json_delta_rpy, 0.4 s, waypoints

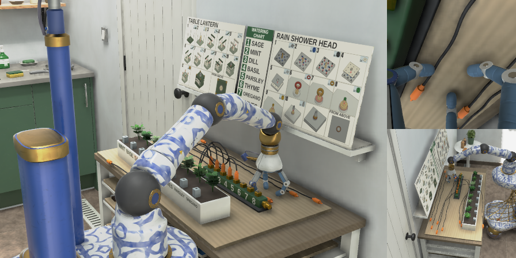R 642 191 868, 0 0 -100, 100 -1 0, 57, tips 0 -38 138, 31 18 137, -31 18 137. Base. Camera -423 -1028 1623, 50 81 -31, 85 -53 0

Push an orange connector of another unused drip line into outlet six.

{"arm": {"position": {"x": 27.8, "y": 0.2, "z": 2.2}, "rotation": {"roll": -0.1, "pitch": -5.0, "yaw": 0.0}, "thumb": {"thumb_x": 0.0, "thumb_y": 2.0, "thumb_z": 0.0}, "index": {"index_x": 0.2, "index_y": 0.7, "index_z": -0.1}, "middle": {"middle_x": 0.2, "middle_y": 0.6, "middle_z": 0.2}}, "base": {"forward": 0.1, "left": 0.0, "turn_left": 0.0}}
